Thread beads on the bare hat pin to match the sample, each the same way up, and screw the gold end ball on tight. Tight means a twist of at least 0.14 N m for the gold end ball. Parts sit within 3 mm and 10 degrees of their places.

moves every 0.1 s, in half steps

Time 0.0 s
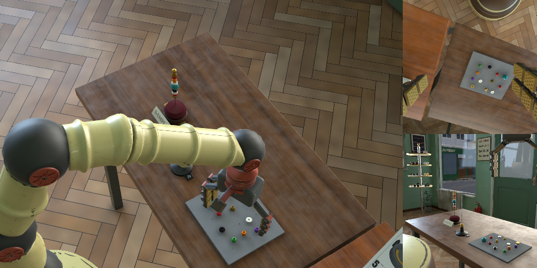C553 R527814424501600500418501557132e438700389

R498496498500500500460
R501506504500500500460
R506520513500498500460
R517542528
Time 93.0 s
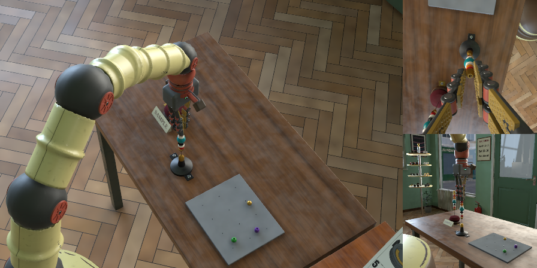C553 R491846516500600500426500433015e448720437

hold
hold
hold
hold
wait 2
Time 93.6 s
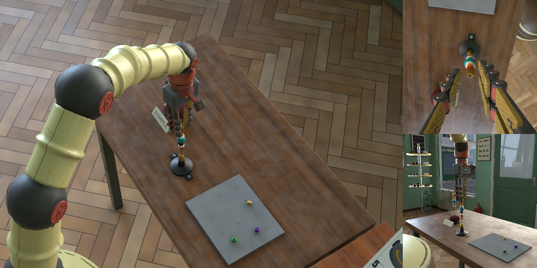C553 R491846516500600500426500433030e448720437

R513498483
R529502469
R549514455500496500500
R566528446500492500496
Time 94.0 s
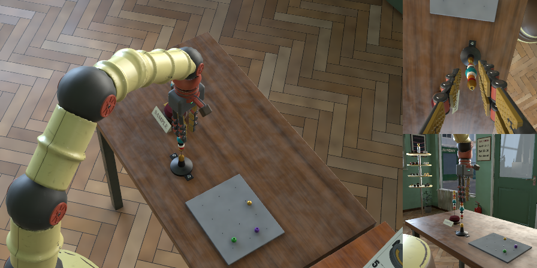C553 R496847511500600500427500432030e450720435

R575542442500492500500
R578550444500492500500
R578554448500490498500
R579556450500490498500
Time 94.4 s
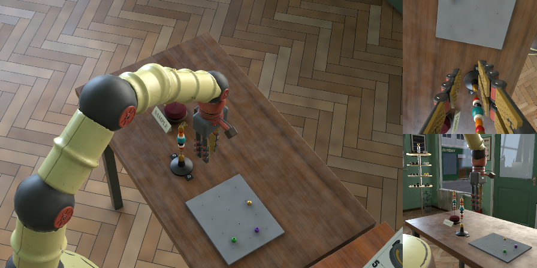C553 R513858500499600500431499427027e460725434

R579558450502490498500
R577562450502490498500
R577564452500490498500
R575562454500490498500
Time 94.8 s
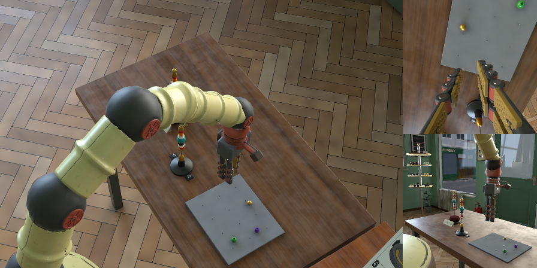C553 R529871490499600500437499423026e472733434

R568558458500490498500
R559548463502490498500
R542534472502490498500
R525520481500492498500
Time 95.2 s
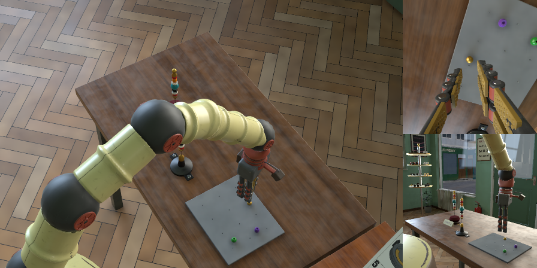C553 R542882483499600500443500418026e482741433

R511506492
R502500498500498498500
Re506498509
hold
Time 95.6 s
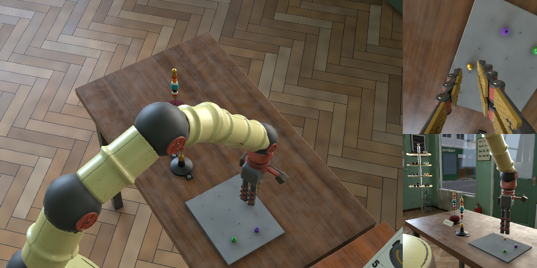C553 R544883482499600500445500417026e484742433

hold
R498516498
R498532498
R495542497
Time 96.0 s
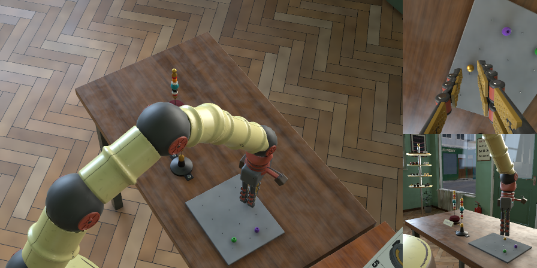C553 R544887482499600500445499417026e485744434

R498534498
R498524498
R498512498
hold
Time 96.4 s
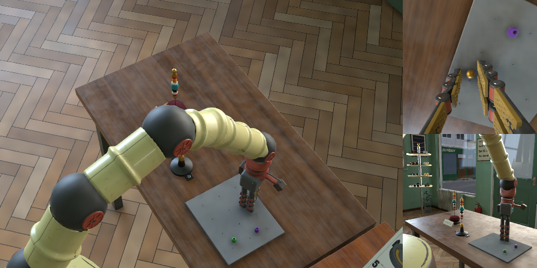C553 R544893482499600500445499417026e487748435

hold
R498496500500500498474
hold
hold
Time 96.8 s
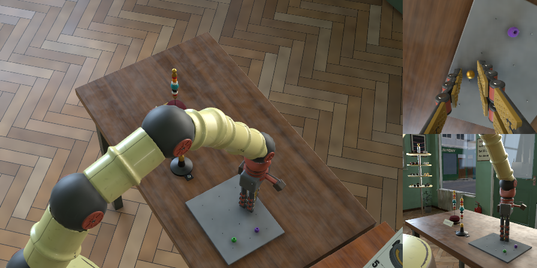C553 R544893482500600500445500417026e487748435

hold
hold
hold
hold
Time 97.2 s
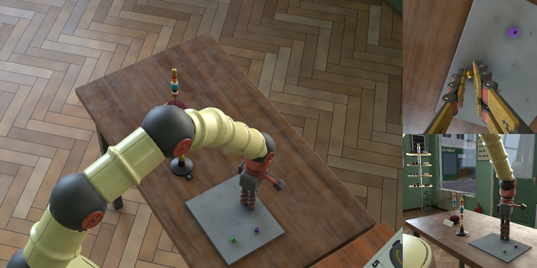C553 R544893482500600500445500417012e486748435

hold
hold
hold
hold
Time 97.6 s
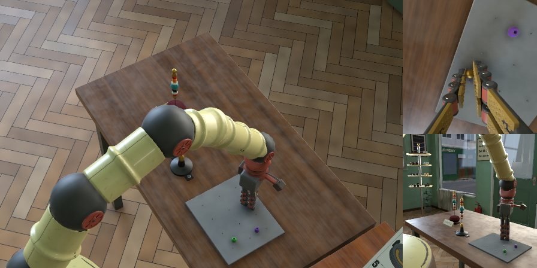C553 R544893482500600500445500417011e486748435

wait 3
R496496499
hold
R496496501
hold
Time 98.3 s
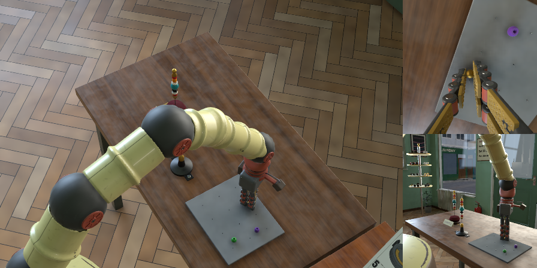C553 R543893482500600500445500417011e486748435

hold
R498482498
R496466501500498500500
R490442504502486500500
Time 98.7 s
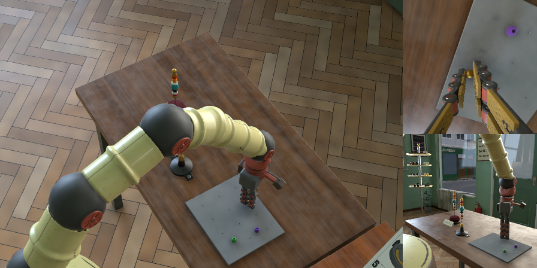C553 R543890482500600500445500417011e485746435

R483430507500472500500
R478418512500464500500
R472418515498462502500
R467420520500462502500
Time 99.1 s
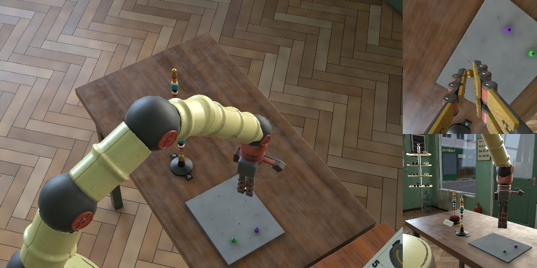C553 R539875484501600500466500406011e478736432

R461424523500464500500
R458426526500464500500
R454426528498464502500
R451430531498464502500
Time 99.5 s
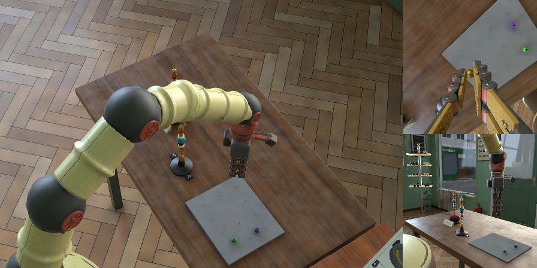C553 R531860490501600500492500400011e469727430

R449436531500464502500
R447438534500462500500
R445440534500464500500
R439446537500464502500
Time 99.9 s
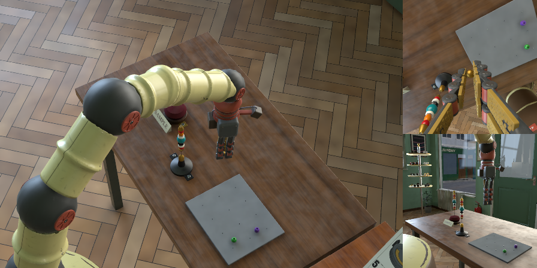C553 R520847497501600500518499402011e460721430

R438450539500464502500
R438456539500464502500
R436458540500464502500
R432464542500462502500
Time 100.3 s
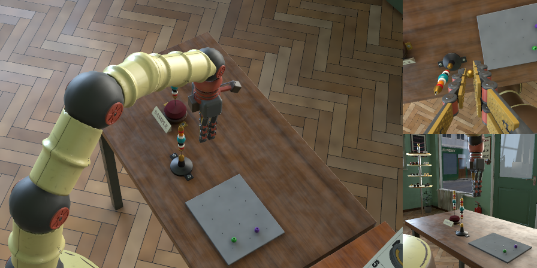C553 R507838505501600500543499410011e453717430

R432470542500462502500
R437480537502464502500
R447488532502464502500
R463494521500464502500
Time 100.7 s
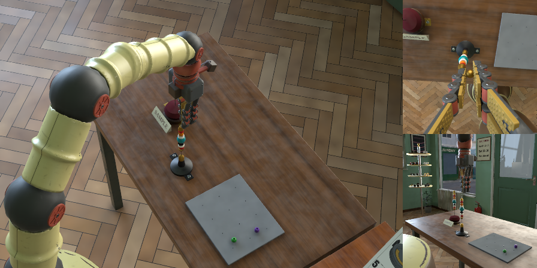C553 R493834514500600500566500425011e446716432

R478496512500466500500
R490496504502480500500
R498496498502492502500
hold
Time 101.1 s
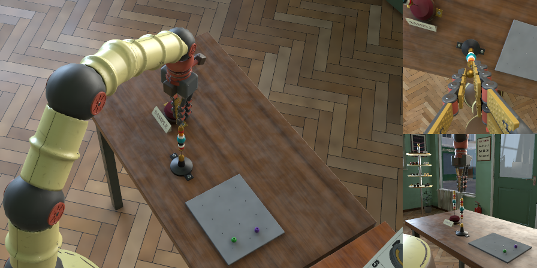C553 R490834516500600500577500437011e445716433

hold
hold
hold
hold
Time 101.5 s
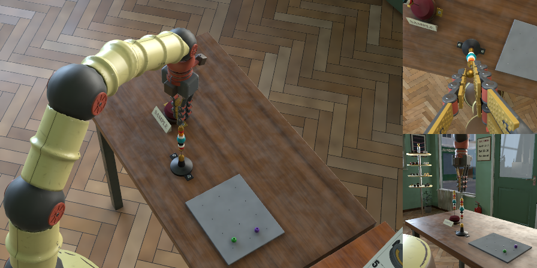C553 R490834516500600500577500437011e446716433

R501496496
hold
hold
hold
R502514498
